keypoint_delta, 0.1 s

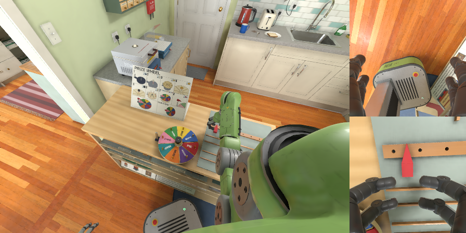R 278 701 458, 0 100 0, 93 0 -36, 31, tips 18 -23 130, 18 24 130, -18 23 130, -18 -23 130. L -415 928 -86, 0 100 0, -4 0 100, 126, tips 18 74 147, 18 -74 147, -18 -74 147, -18 74 147. Base. Head -20 52. Camera 1616, 2 79 62, 100 -2 0

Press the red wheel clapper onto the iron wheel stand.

R500500500503501499495501503t500500500i500499500m500500500r500500500 L500500500 B500500500
